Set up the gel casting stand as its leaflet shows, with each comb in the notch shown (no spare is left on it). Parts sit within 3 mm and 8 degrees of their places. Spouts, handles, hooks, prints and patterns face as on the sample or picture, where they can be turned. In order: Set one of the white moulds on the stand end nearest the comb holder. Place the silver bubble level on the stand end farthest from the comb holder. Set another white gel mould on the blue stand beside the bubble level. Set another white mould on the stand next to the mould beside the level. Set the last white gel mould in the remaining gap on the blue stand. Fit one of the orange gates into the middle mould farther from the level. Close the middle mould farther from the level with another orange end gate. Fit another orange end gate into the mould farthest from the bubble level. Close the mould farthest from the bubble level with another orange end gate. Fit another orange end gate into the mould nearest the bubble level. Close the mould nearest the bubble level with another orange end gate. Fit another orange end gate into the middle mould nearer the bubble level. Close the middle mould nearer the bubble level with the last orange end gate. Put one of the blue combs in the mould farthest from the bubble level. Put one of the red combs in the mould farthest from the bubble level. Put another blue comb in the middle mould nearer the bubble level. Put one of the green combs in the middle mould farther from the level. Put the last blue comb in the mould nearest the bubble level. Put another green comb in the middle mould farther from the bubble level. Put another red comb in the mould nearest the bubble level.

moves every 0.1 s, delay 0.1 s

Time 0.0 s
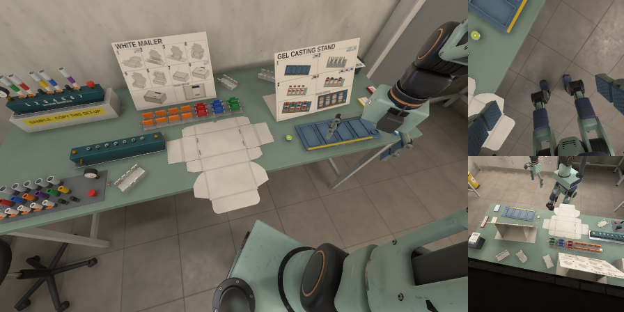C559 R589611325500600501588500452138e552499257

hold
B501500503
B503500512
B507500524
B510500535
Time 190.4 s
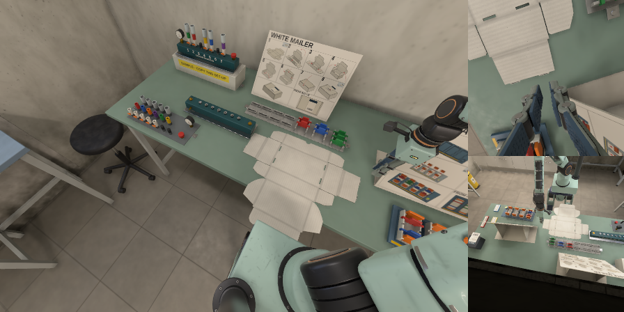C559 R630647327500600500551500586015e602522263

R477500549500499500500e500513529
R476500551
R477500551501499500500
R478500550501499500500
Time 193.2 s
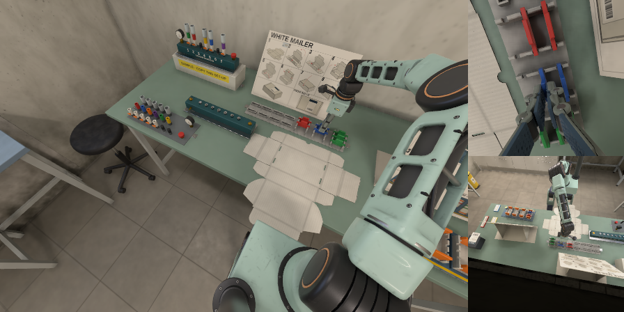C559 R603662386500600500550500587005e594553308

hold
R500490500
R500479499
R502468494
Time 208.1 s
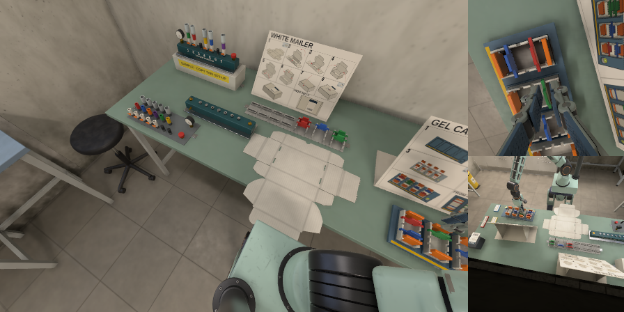C559 R665647282500600500553500585015e610526237

R462500540
R462500539
R462500540
R464500541
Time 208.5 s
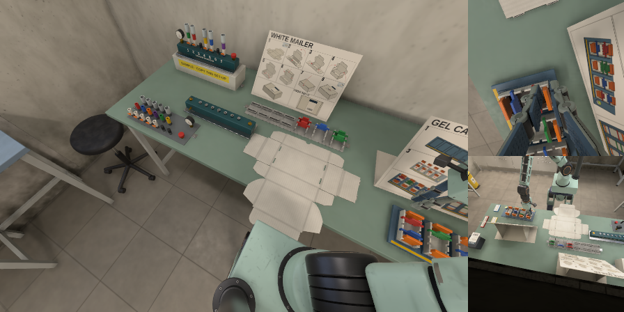C559 R651647297500600500553500585015e606522245

R466500542500499500500
R468500544
R469500546
R473500546e499506526
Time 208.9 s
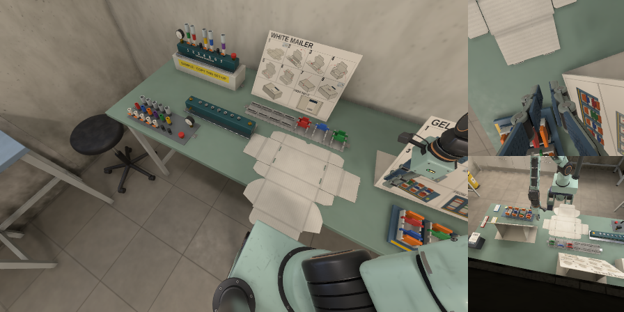C559 R634647319500600500552500585015e602521260

R475500547e500509527
R476501550
R479500551
R482500550500499500500
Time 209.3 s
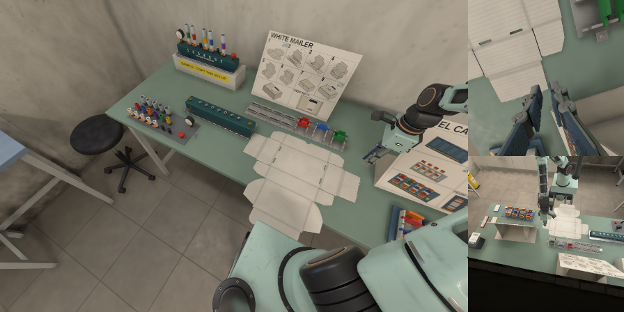C559 R625647338500600499552500585015e602524270

R482500552
R483501552
R484501552
R483500553
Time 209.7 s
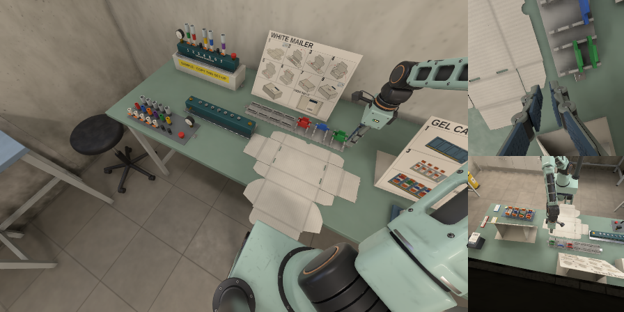C559 R617647361500600499552501586015e601532285

R483500553501499499500
R484504551
R485510549
R488517539
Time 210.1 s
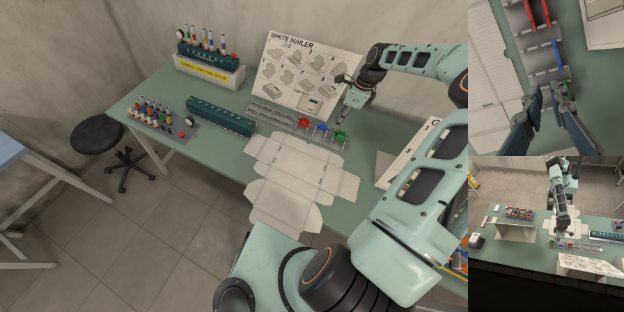C559 R609648386500600499551501586015e594549306

R493522522
R498518508
R501509502
hold
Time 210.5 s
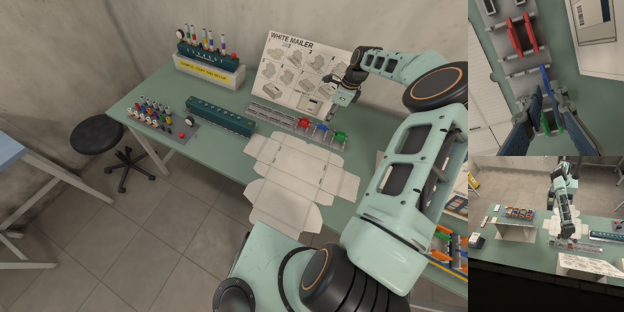C559 R607656392500600500551500586015e592556311

hold
hold
R499504500500499500500
R499509499
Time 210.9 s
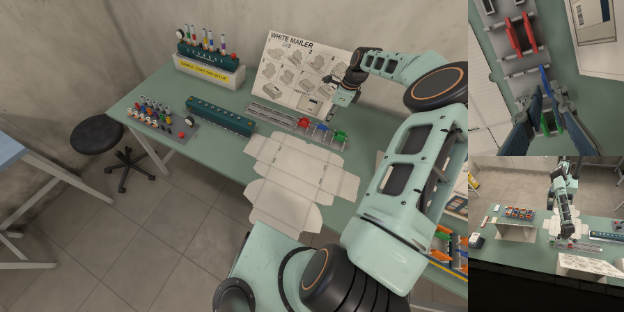C559 R607656392500600500551500586015e592556311

R499514499500499500500
R500514499
R500510500
hold
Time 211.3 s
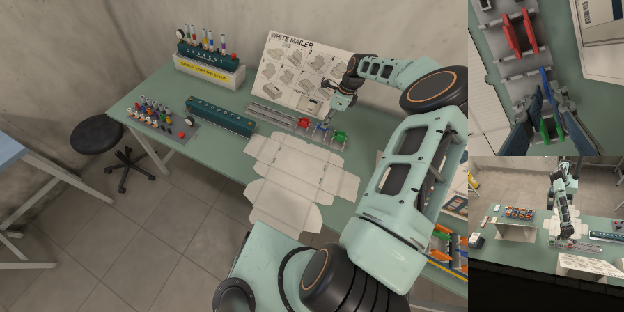C559 R607661392500600500550500587015e593558312

R500501500
R500500500500500500485
hold
hold
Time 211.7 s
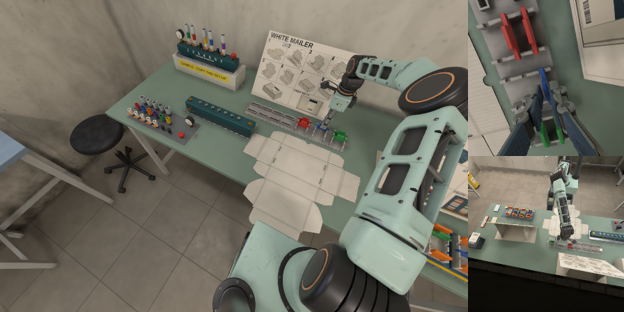C559 R607662392500600500550500587006e593559312

hold
hold
hold
R499490500
R500479499
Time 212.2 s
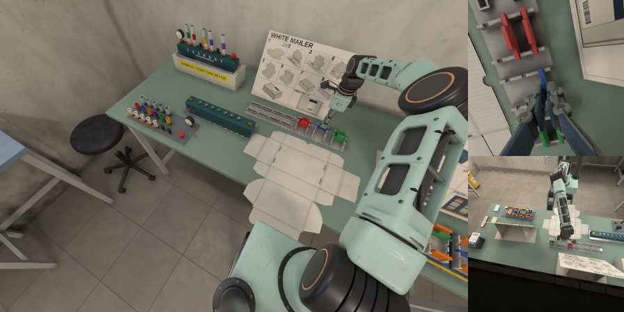C559 R607662392500600500550500587005e593559312

R502468494e503481489
R505464487
R511471473
R516484460
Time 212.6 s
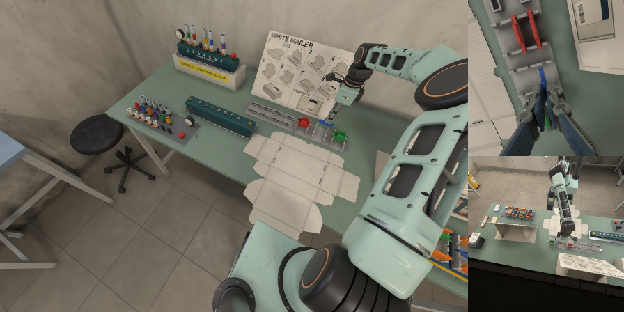C559 R608650389501600500550500587005e594551307

R519493451500501501500
R520498449
R519500451
R519500451
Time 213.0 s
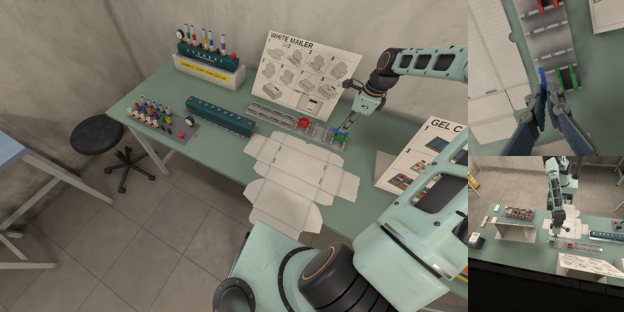C559 R615645370500600501550499586005e599537292

R519499450
R519499451
R520500451e507487466
R521500451
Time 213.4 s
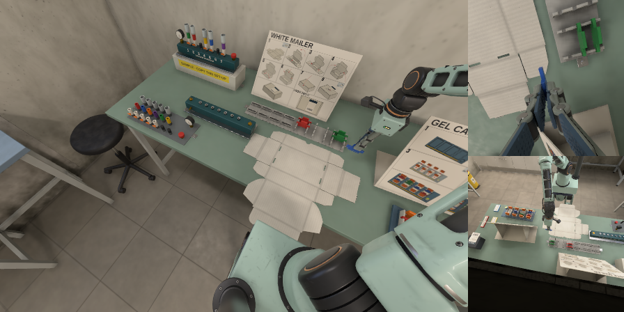C559 R625645345500600501550499586005e602527273

R523500453
R525500455499501501500
R528500456
R530500457
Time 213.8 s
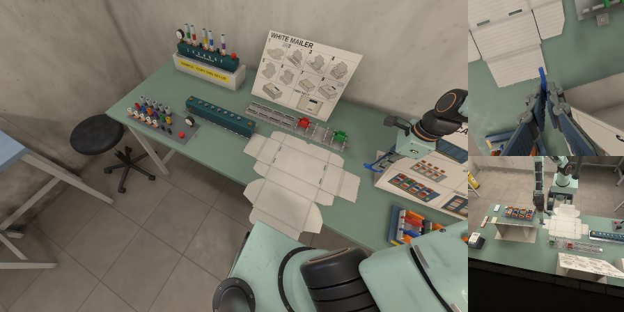C559 R634645327500600500551500586005e604523263

R532500458500500500500
R534500460
R537500461
R538501462
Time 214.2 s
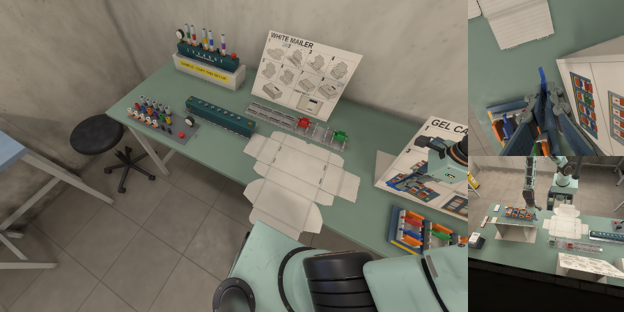C559 R650645306500600501551500586005e607524249

R539501464
R539500465500501499500
R540500464
R540500465e513516481
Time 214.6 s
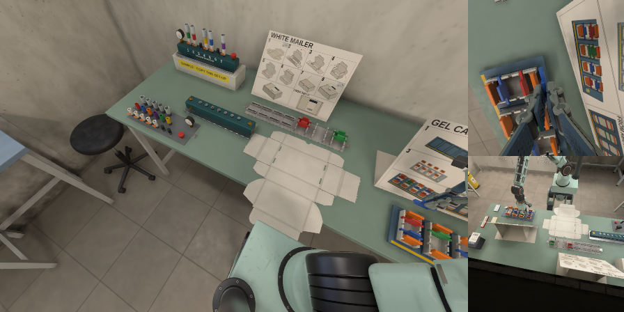C559 R664645292499600500551500586005e611527243

R540501465
R539501465
R540500464
R540500465
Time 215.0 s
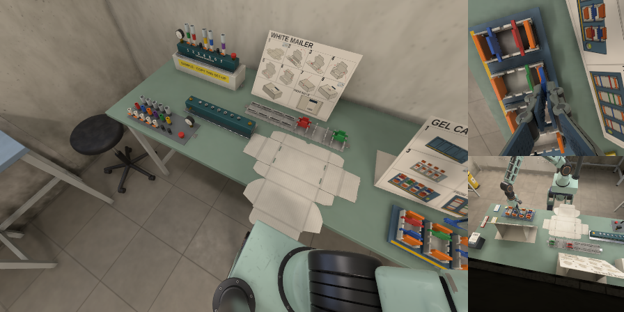C559 R682645276500600500552500586005e616535235

R540500465
R540502465
R538506467
R534511470
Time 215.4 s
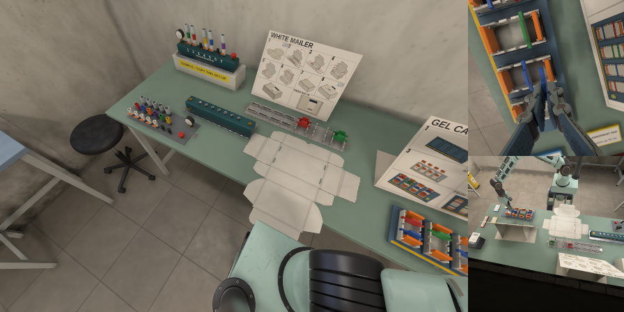C559 R699645260499600501552500586005e623546231

R523517480
R511520490
R504514497
R501505500
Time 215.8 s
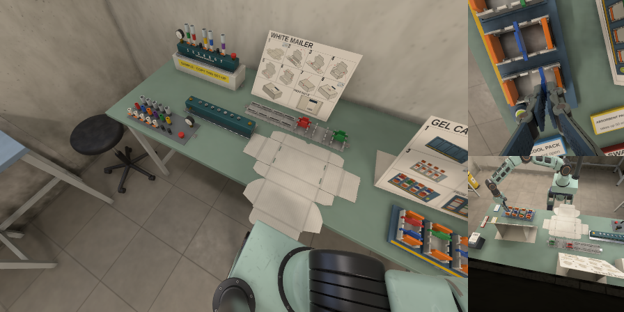C559 R710653251500600500552500585005e628558230

hold
hold
R500503500500501500500
R500507500
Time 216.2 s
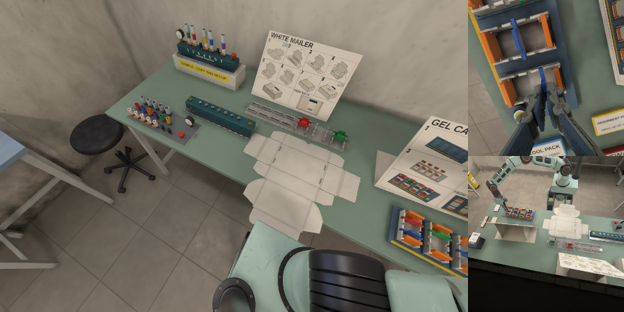C559 R710653251500600500552500585005e628558230

R500509500
R500509500
R500509500
R500509500
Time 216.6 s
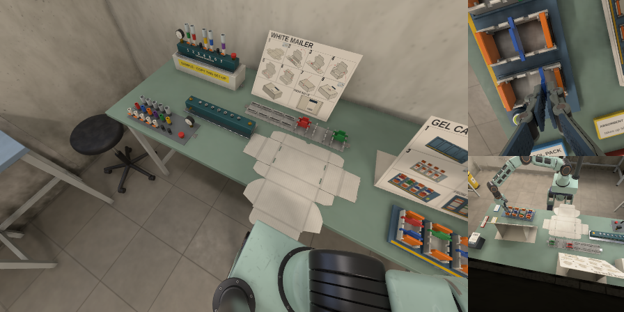C559 R710657251500600500553500585005e629560230

R500505500
hold
hold
R500501500500500501510
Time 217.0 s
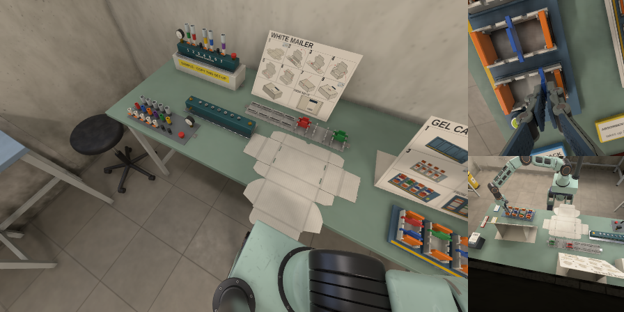C559 R710659251501600500553500585005e629561230

R500501500500500501504
R500495500
R500483500
R495474504500500500505
